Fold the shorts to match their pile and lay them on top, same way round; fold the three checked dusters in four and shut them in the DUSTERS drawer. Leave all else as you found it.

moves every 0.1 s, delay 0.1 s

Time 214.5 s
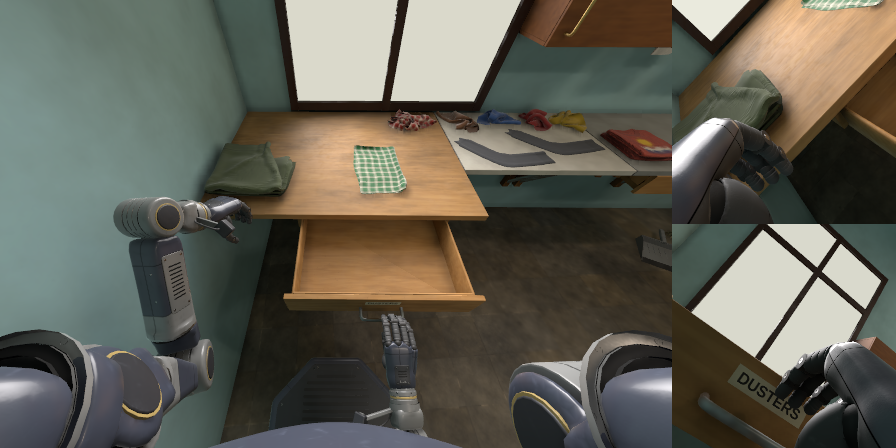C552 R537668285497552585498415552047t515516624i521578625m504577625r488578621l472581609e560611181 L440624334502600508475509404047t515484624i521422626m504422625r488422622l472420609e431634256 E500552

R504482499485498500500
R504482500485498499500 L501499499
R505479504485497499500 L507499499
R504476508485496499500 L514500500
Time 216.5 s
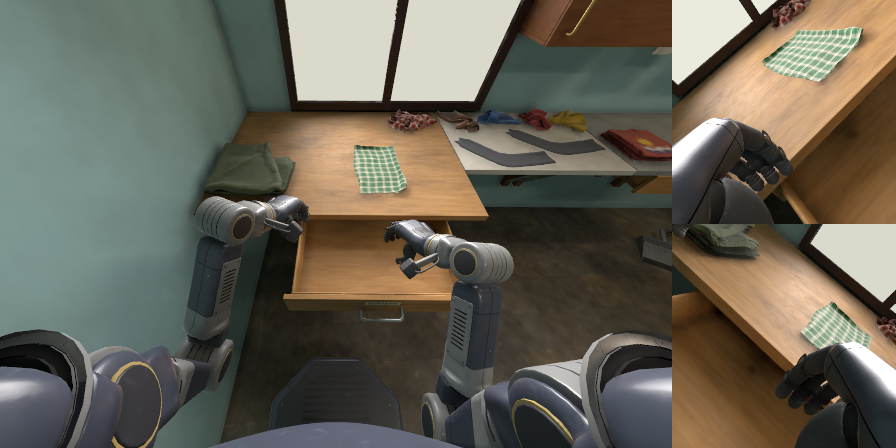C552 R541630325483597515469480593047t515516624i521578625m504577625r488578621l472581609e555639236 L480622334516598511468516406047t515484624i521422626m504422625r488422622l472420609e437635260 E500552

R500484524498497501500 L520497499501501498500
R500488517499498501500 L515498499500501499500
R500494508 L508499499500501499500
hold
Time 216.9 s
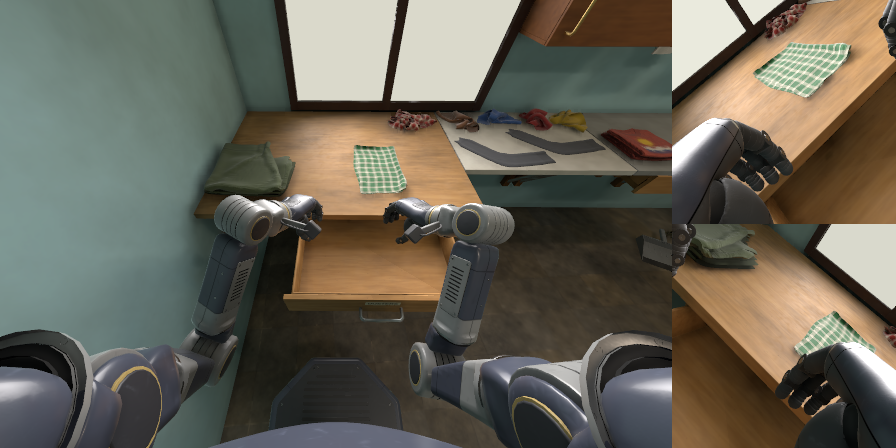C552 R541624335481598511465483592047t515516624i521578625m504577625r488578621l472581609e553637257 L488622334518598511468517407047t515484624i521422626m504422625r488422622l472420609e439634262 E500552

R500500499500500500500
hold
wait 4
L500500500
hold
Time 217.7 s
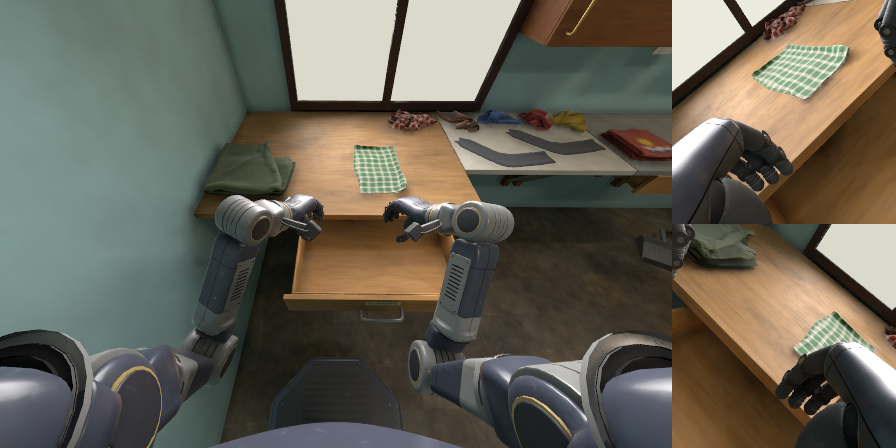C552 R541624335481598511465483592047t515516624i521578625m504577625r488578621l472581609e553637258 L488622334519598512467517407047t515484624i521422626m504422625r488422621l472420609e439634262 E500552

hold
hold
B503497500
B509490500
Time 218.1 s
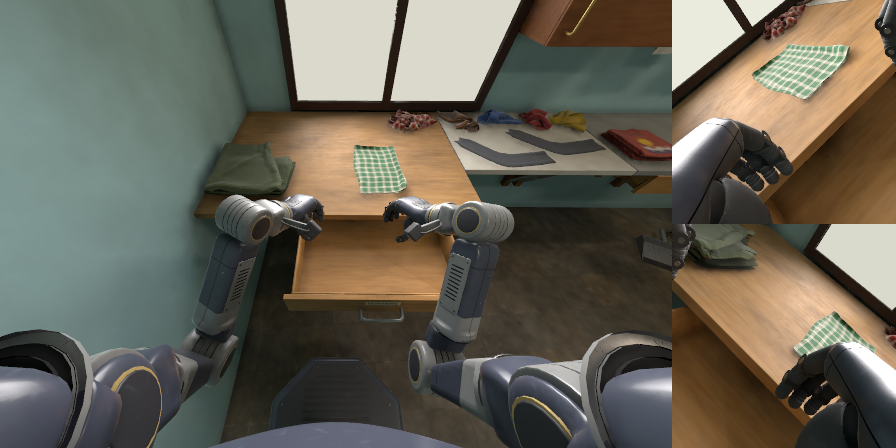C552 R541624335481598511465483592047t515516624i521578625m504577625r488578621l472581609e553637258 L488622335519598512467517407047t515484624i521422626m504422625r488422622l472420609e439634262 E500552

R501500500 B517480501
B526470501
L503500501 B532462501
B536457501
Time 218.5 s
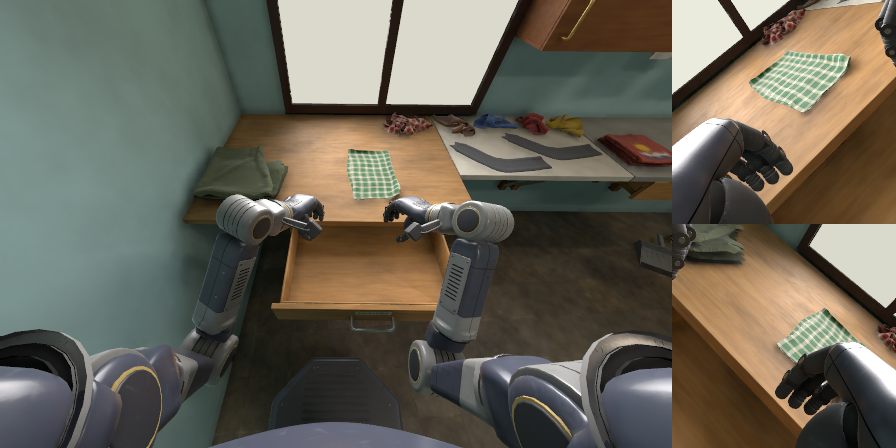C552 R541624336481598511465483592047t515516624i521578625m504577625r488578621l472581609e552637257 L489622335519597512467518407047t515484624i521422626m504422625r488422621l472420609e438634262 E500552

B538455501
B538456501
B535460501
B530465501
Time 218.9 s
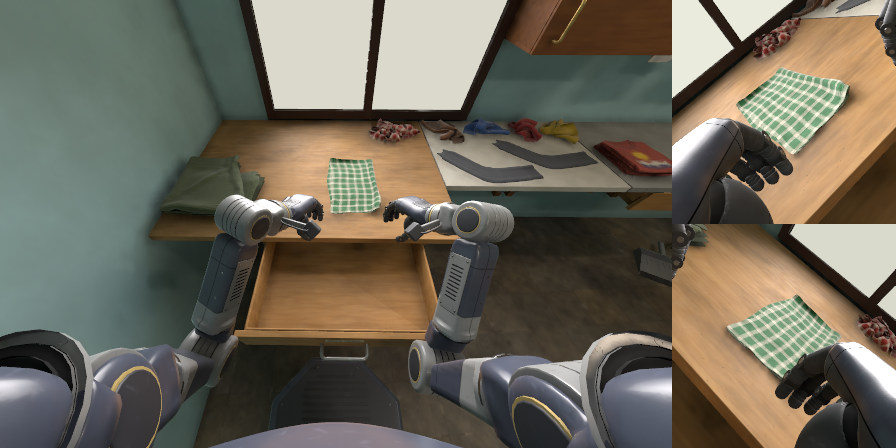C552 R541624335481598511465483592047t515516624i521578625m504577625r488578621l472581609e550637255 L488622334519598511467517407047t515484624i521422626m504422625r488422622l472420609e436634260 E500552

B524473501
B515483501
B506493500
hold
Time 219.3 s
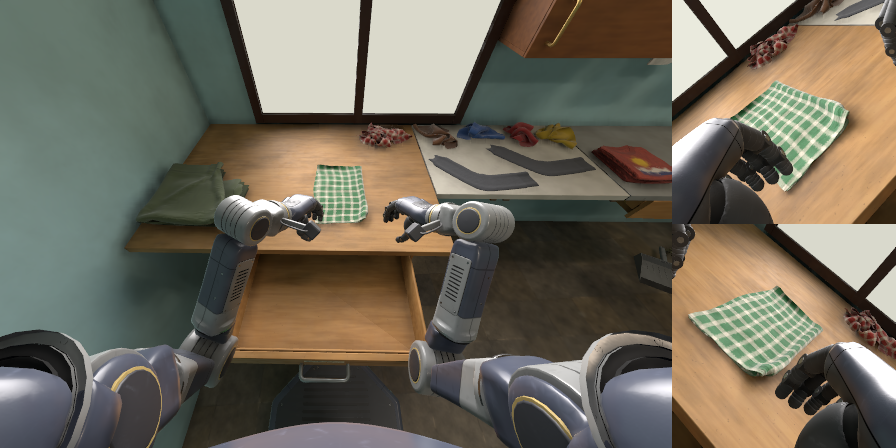C553 R540624334480597511465483592047t515516624i521578625m504577625r488578621l472581609e551637256 L487622334518598511467517407047t515484624i521422626m504422625r488422622l472420609e437634261 E500552

hold
hold
hold
hold
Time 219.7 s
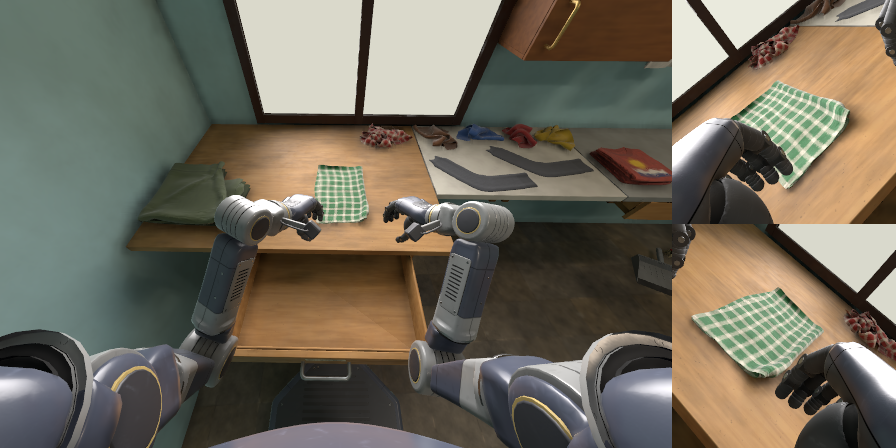C552 R541624335481598511465483592047t515516624i521578625m504577625r488578621l472581609e553637258 L488622334519598512467517407047t515484624i521422626m504422625r488422622l472420609e439634263 E500552

hold
hold
R497501506 L500501506
R495503516499500500500 L501503516499500500500
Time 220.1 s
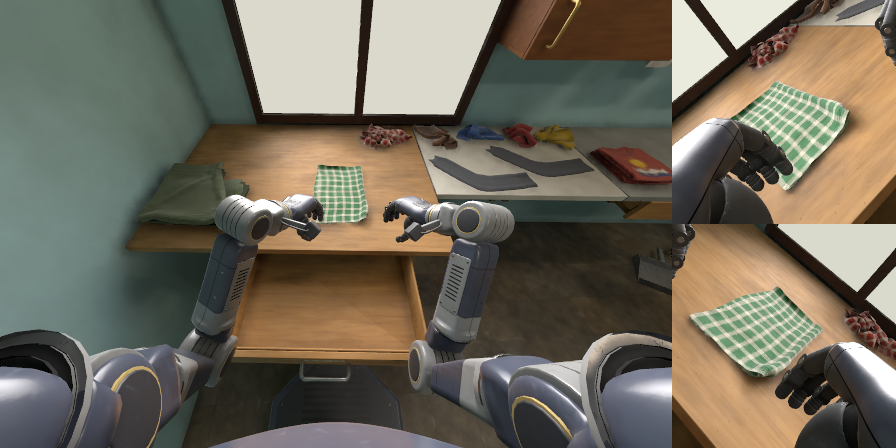C552 R541624336481598511465483592047t515516624i521578625m504577625r488578621l472581609e553637258 L488622335519598512467517407047t515484624i521422626m504422625r488422622l472420609e439634263 E500552

R493504525498500499500 L501506526498501501500
R491506532 L502508532
R490506534499499499500 L502507534499500500500
R490506533498499499500 L502507533498500500500
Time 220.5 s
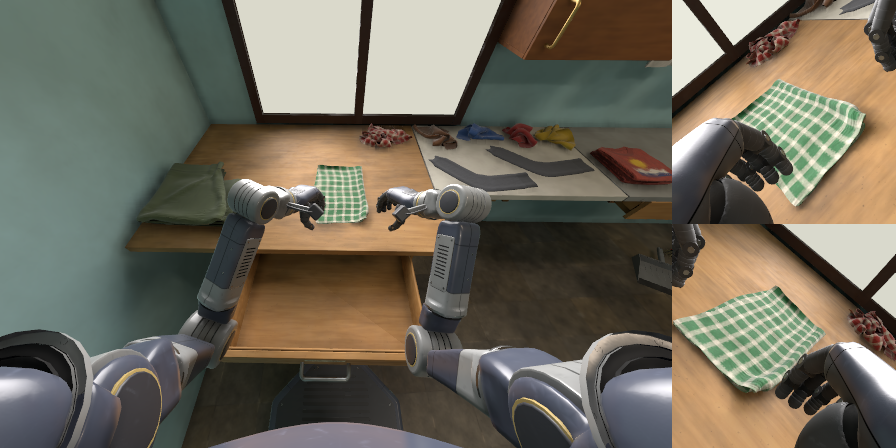C552 R537627348482598508465486592047t515516624i521578625m504577625r488578621l472581609e552634265 L489625347518598509466514407047t515484624i521422626m504422625r488422622l472420609e438631269 E500552

R490505533 L502507533498501501500
R490506533499500499500 L502507533
R490506534499500499500 L501507534499500500500
R490506534499500499500 L502507534499500501500
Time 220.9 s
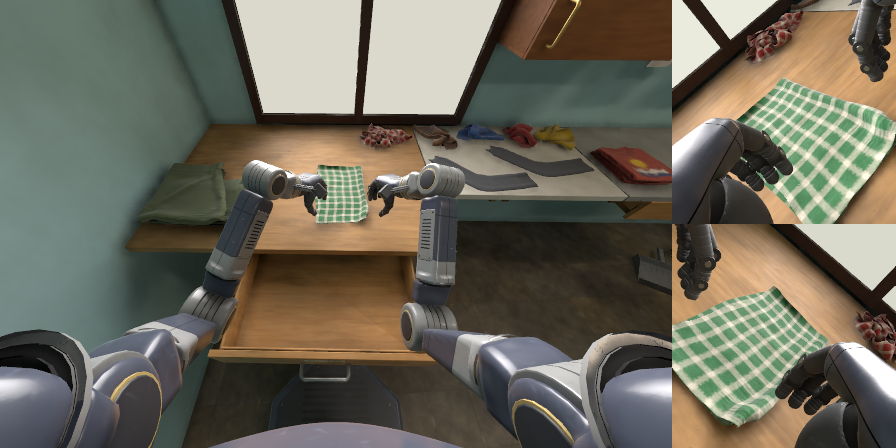C552 R533630363483598505463489592047t515516624i521578625m504577625r488578621l472581609e550630275 L489628362517598505465511407047t515484624i521422626m504422625r488422622l472420609e437625279 E500552

R490506533499500500500 L502507534499500501500
R490505533499500500500 L502507534499500500500
R490505534499500499500 L502507533499501500500
R491506534499499499500 L502507533499501501500
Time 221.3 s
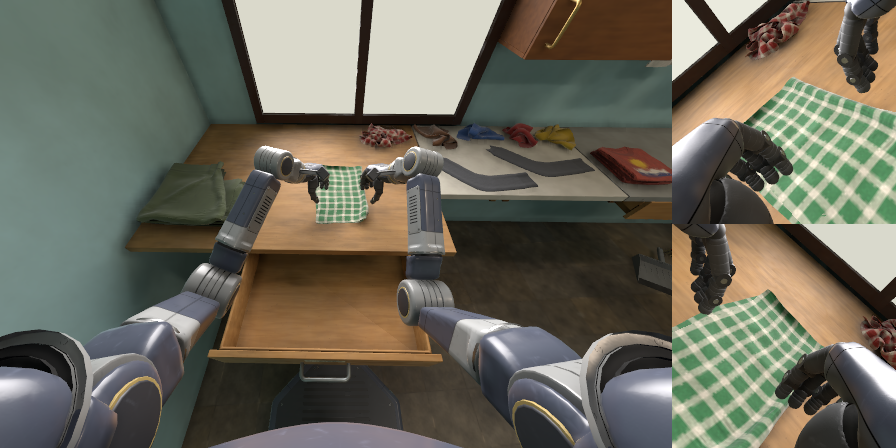C552 R528632378484599502463492593047t515516624i521578625m504577625r488578621l472581609e549623285 L490632378516599502464508407047t515484624i521422626m504422625r488422622l472420609e439618289 E500552

R491506533499499499500 L502507534499500501500
R491505532499500499500 L502506533499500501500
R492504526 L501505526
R495503518500500500500 L501503518500500500500
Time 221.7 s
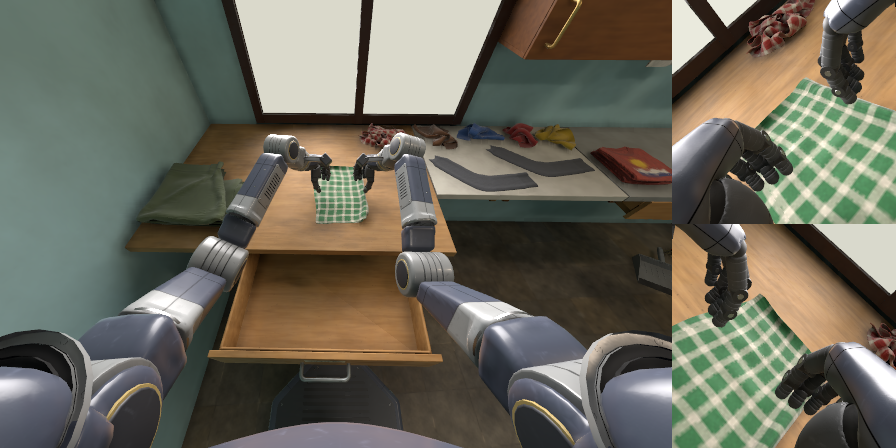C552 R523635393486599499462495592047t515516624i521578625m504577625r488578621l472581609e547612296 L491635393515599499463505407047t515484624i521422626m504422625r488422622l472420609e444608298 E500552

R498501508 L501501508500500500500
hold
R500499499
hold
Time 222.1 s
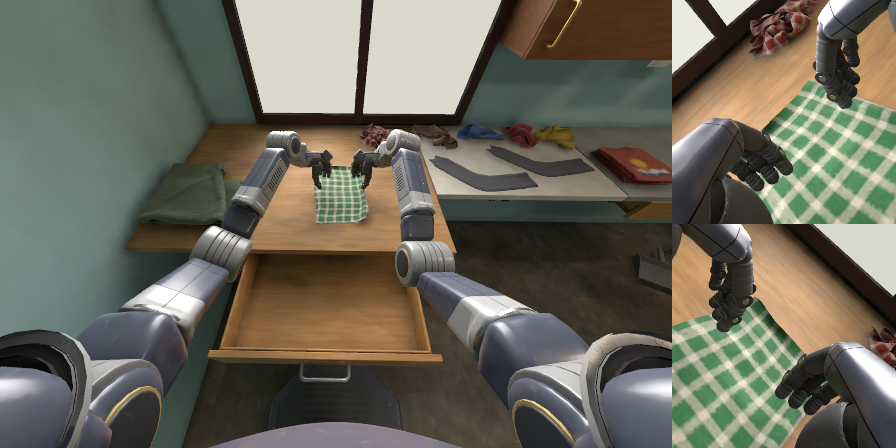C552 R522636396486599499462496592047t515516624i521578625m504577625r488578621l472581609e547607299 L491636396515599499463504407047t515484624i521422626m504422625r488422622l472420609e446603302 E500552

L499500499
hold
R500502499 L500503499
R500506499 L501506499
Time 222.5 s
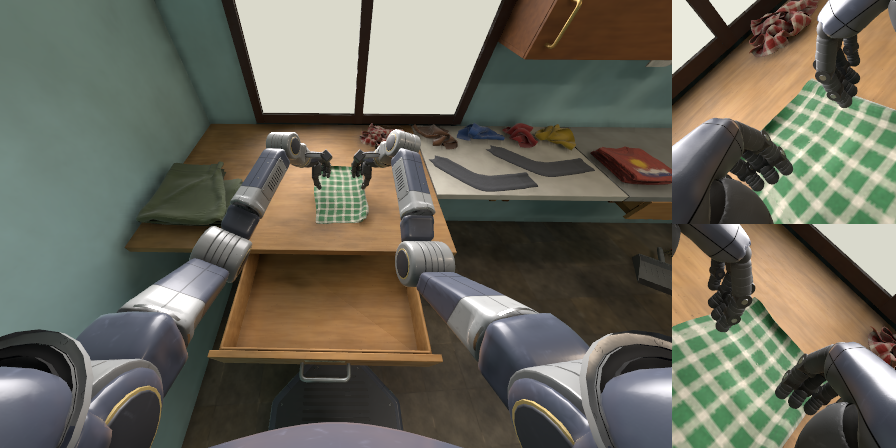C552 R522636397485599499462495592047t515516624i521578625m504577625r488578621l472581609e547607299 L491636396515599499463505407047t515484624i521422626m504422625r488422622l472420609e446603302 E500552

R500511499 L501510498
R500513499 L500513498
R500514498 L500515499
R499515498 L500514499
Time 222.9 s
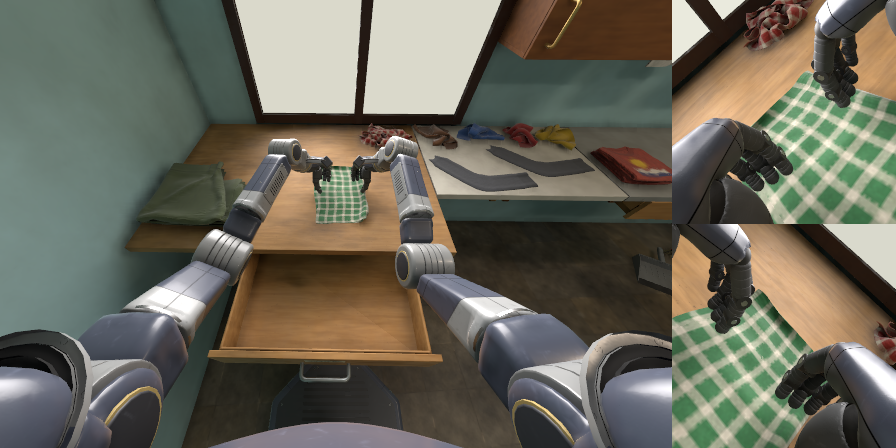C552 R522642397486599499462495592047t515516624i521578625m504577625r488578621l472581609e547608299 L491642396515599499463504407047t515484624i521422626m504422625r488422622l472420609e446605301 E500552

R499512499 L500511499
R500507499 L500509499
R500506499 L500506498
R500505499 L500505498
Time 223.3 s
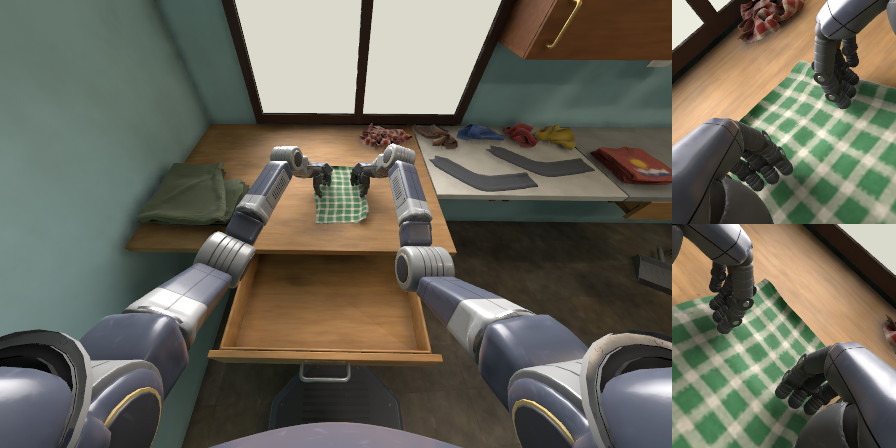C552 R522647397485599499462495592047t515516624i521578625m504577625r488578621l472581609e547610298 L491647396515599499463504407047t515484624i521422626m504422625r488422622l472420609e447606300 E500552

R500504498 L500503499
R501504498 L500503499
L500504499
Rt499500501
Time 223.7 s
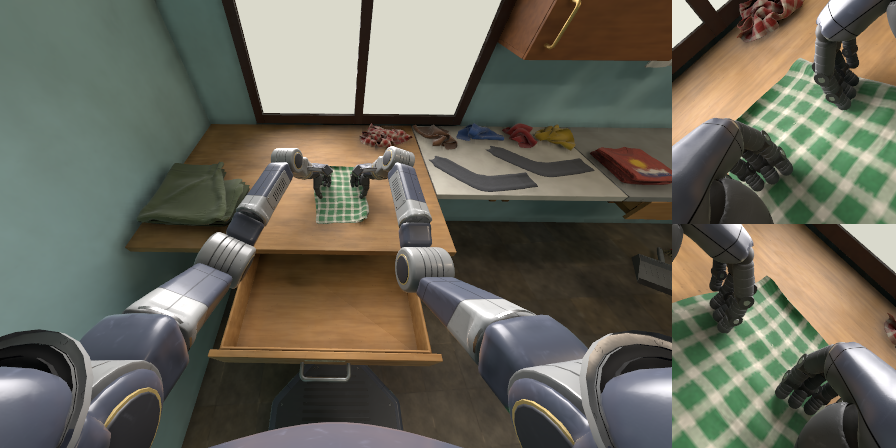C552 R522648397485599499462495592046t516516624i521578625m504577625r488578621l472581609e547610298 L491648397515599499463505407047t515484624i521422626m504422625r488422622l472420609e447606300 E500552

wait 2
Rt499505500i500495500m500495500r500495500l500496500 Lt500495500i500505500m500505500r500505500l500505500
R500503499
Rl500496500 Li500505500r500505500l500505500
Rt499505499i500496500m500495500r500496500l500496500 Lt500495500i500506500m500505500r500505500l500505500
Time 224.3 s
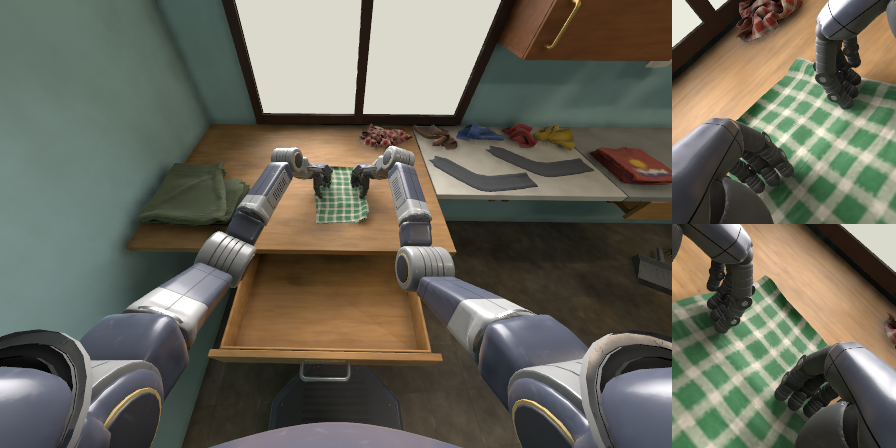C552 R522648397486599499462496592041t516518625i521574625m504574625r488575621l472578609e547610298 L491648397515599499463504407042t515483624i521426626m504425625r488425622l472423609e448606301 E500552

Ri500496500r500496500l500496500 Li500506500r500505500l500505500
Rt499505500i500496500m500495500r500496500l500495500 Lt500501500i500506500m500505500r500505500l500505500
Ri500496500m500495500r500496500l500495500 Li500506500m500505500r500505500l500505500
Rt499504500i500496500r500496500l500495500 Li500506500m500505500r500505500l500505500
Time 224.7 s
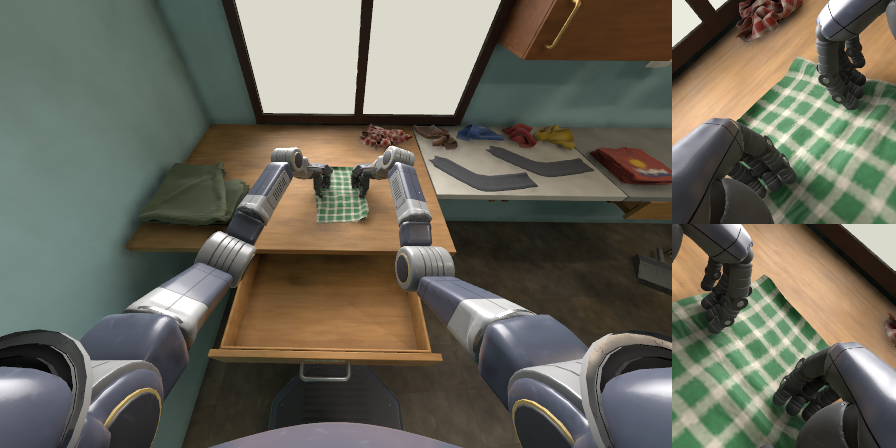C552 R522648397486599499462496592033t516521624i521570625m505569625r488570621l472573609e547610298 L491648397515599499463504407035t516481624i521433626m504430625r488431622l472429609e448606301 E500552

Rt499505500i500496500m499495500r500496500l500495500 Li500506500m500505500r500505500l500505500
Rt499506500i500496500m499495500r500496500l500495500 Li500506500m500505500r500505500l500505500
Ri500496500m500495500r500496500l500495500 Li500506500m500505500r500505500l501506500
Rt500506500i500496500m500495500r500496500l500494500 Li500506500m500505500r500505500l501506500
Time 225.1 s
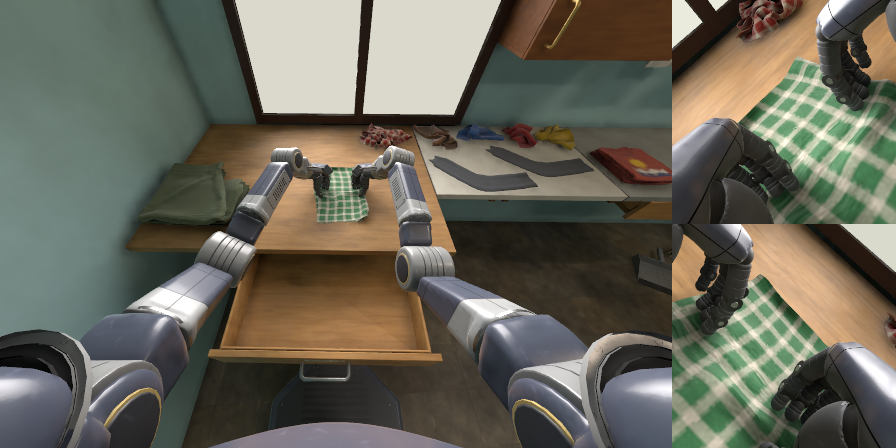C552 R522648397485599499462495592025t515524625i521565625m504564625r488566621l472567609e547610298 L491648397515599499463505407029t516482624i521440626m504436625r488437622l472435609e448606301 E500552

Rt500506500i500496500m500495500r500496500l500494500 Li500506500m500505500r500505500l500506500
Rt500506500i500496500m500495500r500496500l500494500 Li500507500m500505500r500505500l500505500
Rt500507500i500496500m500494500r500496500l500494500 Li500507499m500506500r500505500l500505500
Rt500507499i500495500m500494499r500496500l500494500 Li500507498m500506499r500505500l500506500
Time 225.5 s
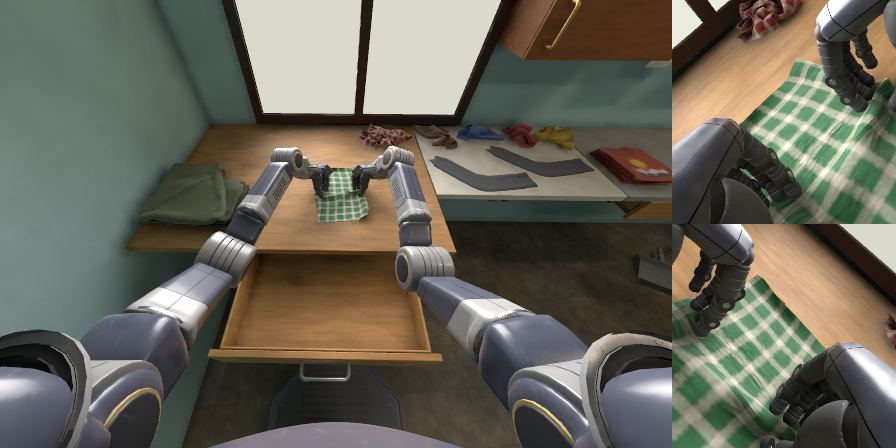C552 R522648397485599499462495592015t515530625i521560625m504559626r488561621l472560609e547610298 L491648397515599499463505407024t515482624i521447626m504441626r488443622l472443609e448606301 E500552

Rt499507499i500495500m500494499r500496500l500494500 Lm500506499r500505500l500506500
Rt499508499i500494499m500499499r500496500l500494500 Lm500506499r500505500l500505500
Ri500493500r500495500l500495500 Lm500506500r500505500
Rt500502499i500493499r500495500 Lt500495500i500498500m500501499r500504500
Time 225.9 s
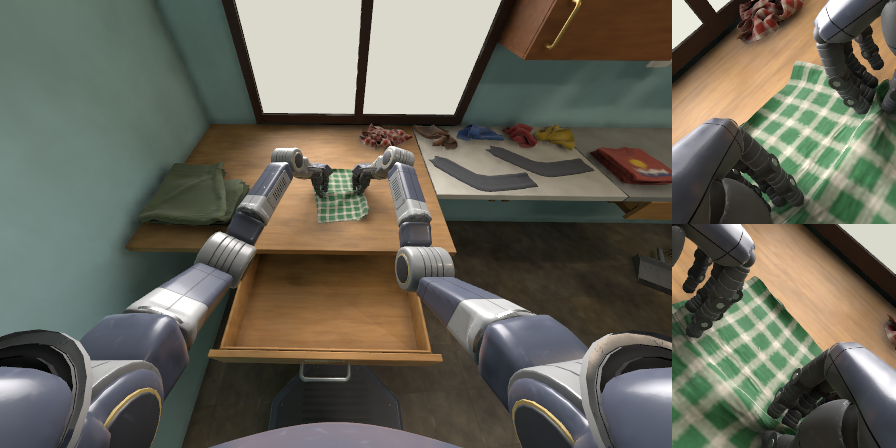C552 R522648397485599499462495592007t515534625i521557626m504555626r488556621l472552610e547610298 L491647397515599500463505407018t515483624i521454624m504445626r488449622l472449610e448606300 E500552

Rt501511496i499494497m500496499r500494500l500500499 Lt501480497i499504498m500504497
Rt502525491i499487494m500492498r500495500 Lt502466491i498512495m500507496
Rt504536483i498482491m501489496 Lt503459485i498517492m501511495
Rt505536481i498480490m501489495 Lt503467486i497517491m501510496
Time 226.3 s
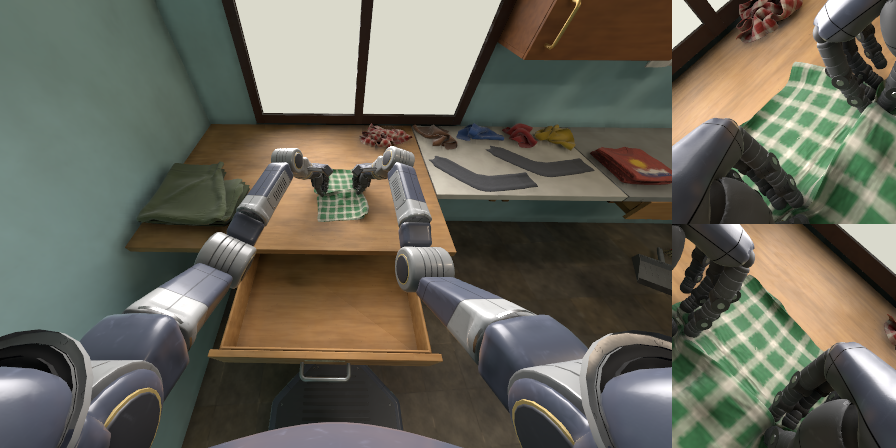C552 R522648397485599499462495592001t515538624i521554625m504554625r488550622l473550609e547610298 L491648397515599499463505407003t516470623i521455623m504449624r488453622l472451609e448606300 E500552

Rl500499501 Lt503469487i496519490m501510497
Rm500488494 Lt504469486m500510496
Rt504535481i497479490r500499500 Lt504469486m500511496
Lt503469485
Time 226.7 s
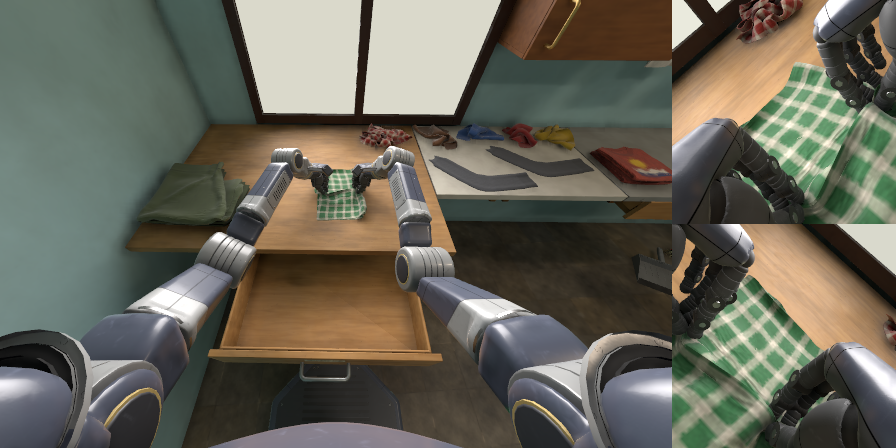C552 R522648397485599500462495592000t516540624i522555626m505554625r488549622l472550610e547610298 L491647397515599500463505407000t516465622i522452625m506454624r488453622l472451609e448606300 E500552

hold
hold
Lt503471486
hold
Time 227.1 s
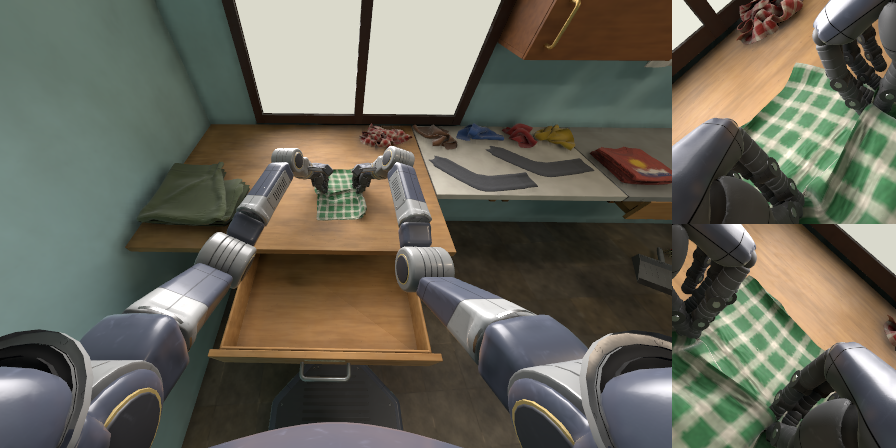C552 R522648397485599500462495592000t515540624i521555626m504554625r488548622l472549610e547610298 L492647397515599500463505407000t516460621i521455624m505454625r488453622l472451609e448606301 E500552

hold
hold
hold
hold
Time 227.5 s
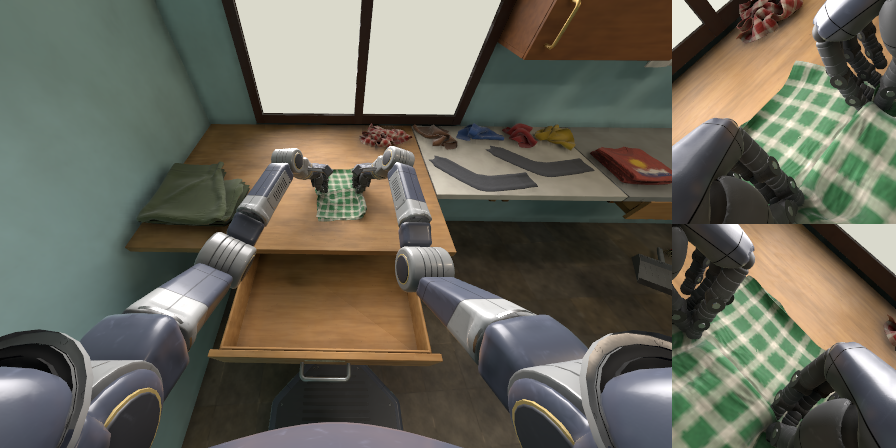C552 R522648397485599499462495592000t515540624i521555626m504554625r488548622l472549610e547610298 L491648397515599500463505407000t514458621i521454624m505457624r488454621l472451609e448606300 E500552

hold
Lt505475487
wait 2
R502500499 L499499498e497497502
R502495499 L499494498
R501488499 L499488499
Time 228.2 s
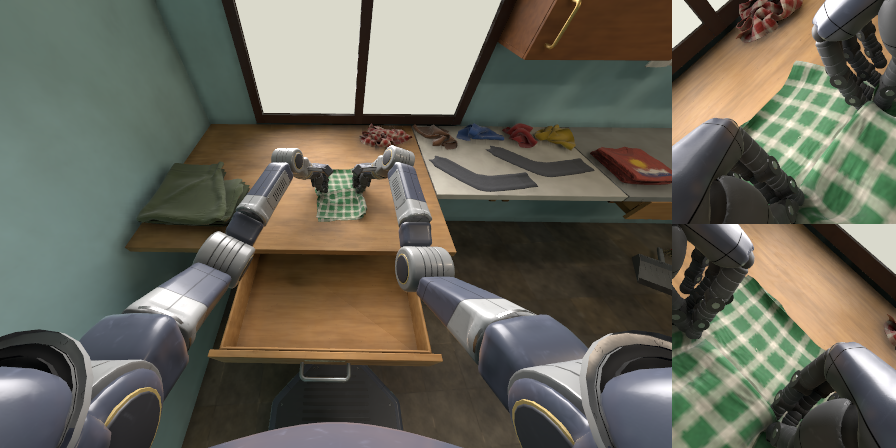C552 R522647397485599499462495592000t515540624i521555626m504554625r488548622l472549610e547610298 L491647397514599499463505407000t514458621i521453624m505456624r488453622l472451609e447606300 E500552

R500482498 L500482499
R500480498 L500480498
R500481498 L500481498
R500481499 L500481499
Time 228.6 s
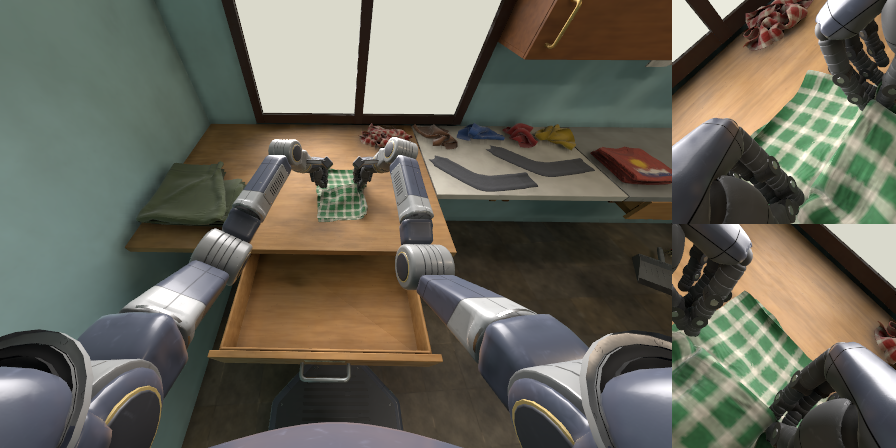C552 R522640397485599499462495592000t515540624i521555626m504554625r488548622l472549610e547609298 L491640396515599499463505407000t514458621i521453624m505456624r488453622l472451609e446605301 E500552

R500482499 L500482499i497516491m500503496r500496500l500498500
R500482499 L500482499l500496500
R500482499 L500482499t504482492i498513493m499502497l500497500
R500485499 L500485499t502492496i498508496m499501499
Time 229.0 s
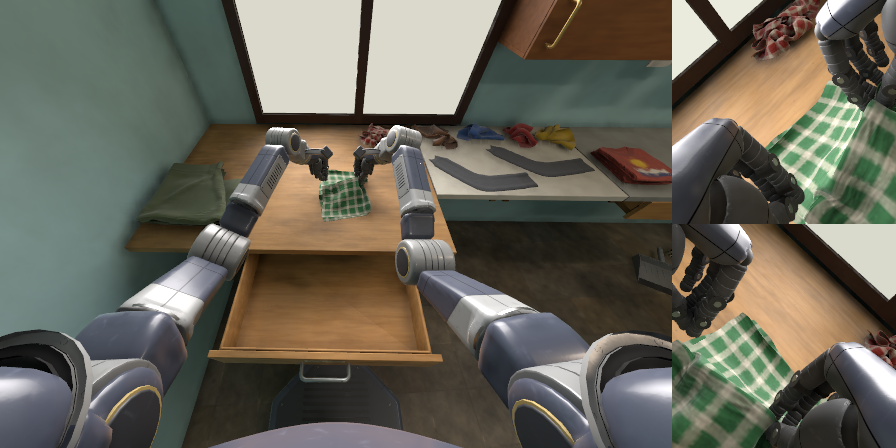C552 R522632397485599499462495592000t515540624i521555626m504554625r488548622l472549610e547606300 L491632396515599499463505407000t515456620i522452625m505454624r488450622l472448609e445602302 E500552

R500489499 L500490498t501500499i499504498m499498500
R500494499 L500494499t500509502i501501500m499496502
Lt500510502i501500501m499496502
hold
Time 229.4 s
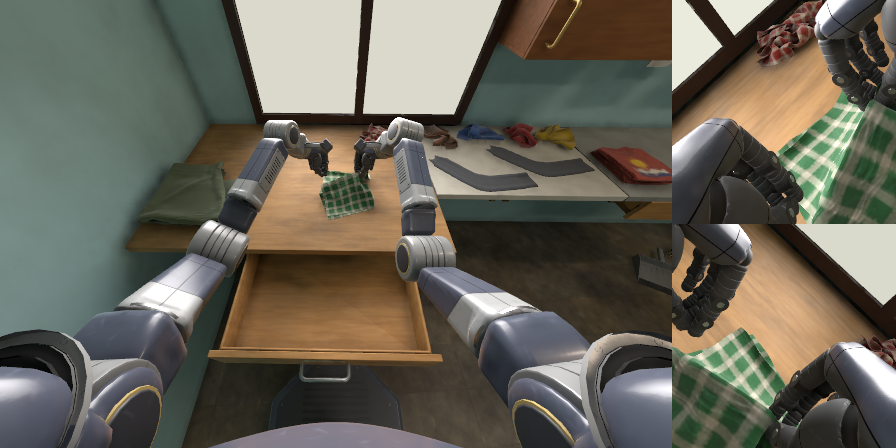C552 R522629397485599499462495592000t515540624i521555626m504554625r488548622l472549610e547605301 L491629396515599499463505407000t514460621i521450625m504451625r488449622l472447609e445601303 E500552

Lt501498499i500503498m500501499
Lt502481493i499510495m501505497
Lt504469486i498515492m501509495
R500499498 L500499498t500505502i500494502m500497501
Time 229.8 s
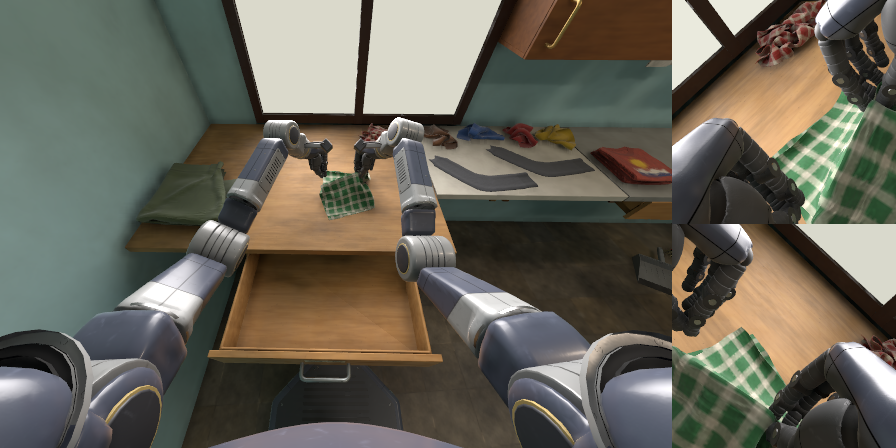C552 R522629397485599499462495592000t515540624i521555626m504554625r488548622l472549610e547605301 L491629396515599499463505407000t514461621i522455624m504453624r488449622l472447609e445600303 E500552

L500499497t501505503m500496502
R500499498 Lt501505503i501496501
hold
Lt500498501
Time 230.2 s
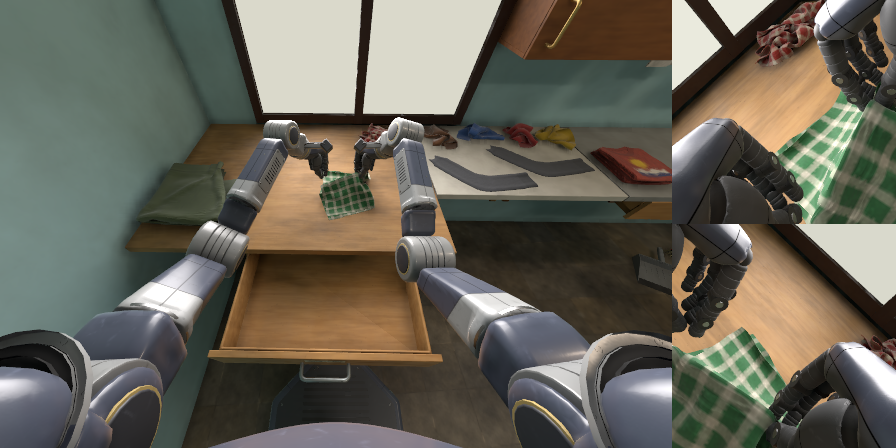C552 R522629396485599499462495592000t515540624i521555626m504554625r488548622l472549610e547605301 L491629396515599499463505407000t514464623i522449626m503449625r488449622l472447609e445601303 E500552

hold
Lt501507501i500487501m500488500r500487500l500488500
L500499498t501516500i500481500m500479500r500483500l499481500
L501499497500499500500t501523500i499476500m501477500r500472500l500474500
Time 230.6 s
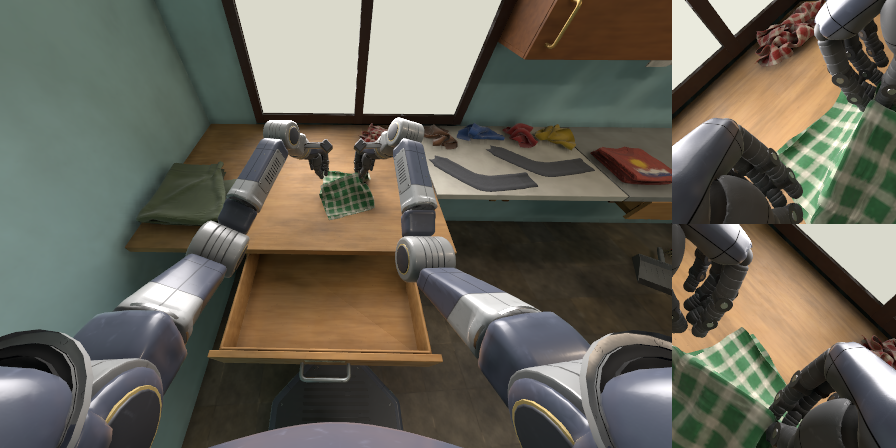C552 R522629396485599499462495592000t515540624i521555626m504554625r488548622l472549610e547605301 L491629396515599499463505407007t514465624i522443626m503444625r488443622l472442610e445601303 E500552

L501500496t500521500i499481499m501478500r500481500l500482500
L501500495499499500500i499486499l500485499
L501499495499498500500m500492500r500493500l501493499
L501499495i500496500l501495500
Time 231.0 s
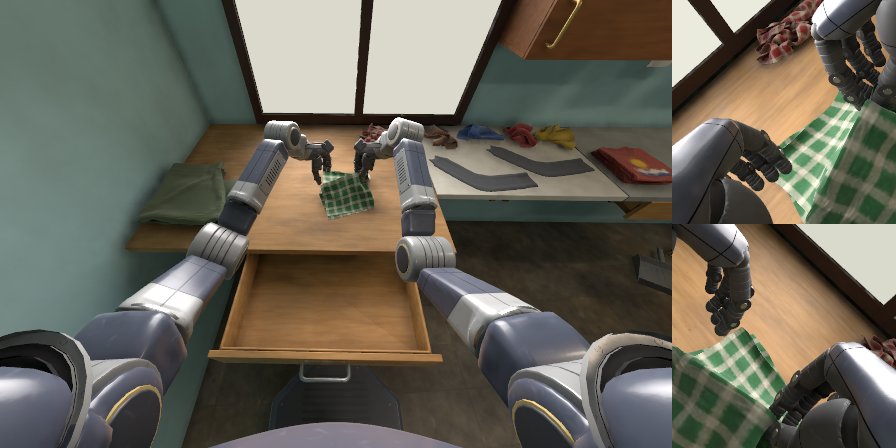C552 R522629396485599499462495592000t515540624i521555626m504554625r488548622l472549610e547605301 L491629395515599498465504406054t515488624i521419625m504419625r488421622l471418609e445602302 E500552

L501499495500499501500l501498500
L500499496499498501500
L501499496
L502499496500499500500
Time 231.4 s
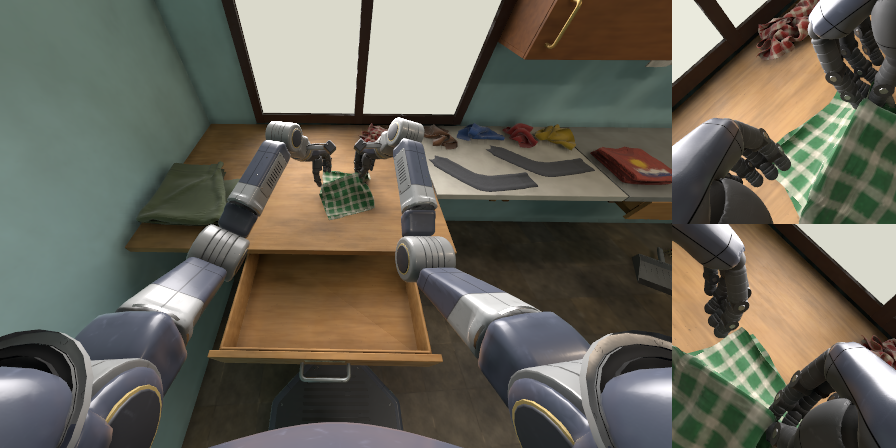C552 R522629396485599499462495592000t515540624i521555626m504554625r488548622l472549610e547605301 L492629393514599498467502405057t515490624i521417625m504417625r488417622l473414609e445603302 E500552

L501500495500498500500
L500500496
L500499497499499500500
L501499497
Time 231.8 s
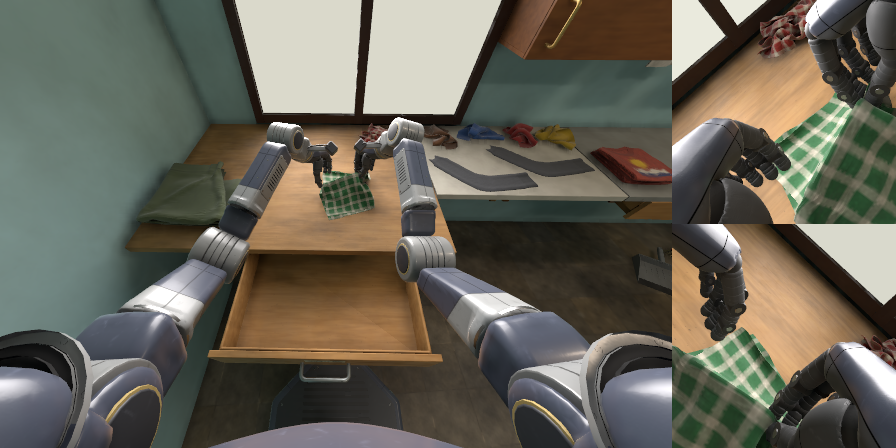C552 R522629396485599499462495592000t515540624i521555626m504554625r488548622l472549610e547605301 L492629392514599498469502405057t515490624i521417625m504417625r488417622l473414609e445604301 E500552

hold
hold
hold
L500502498500499500500
L501505497500497500500
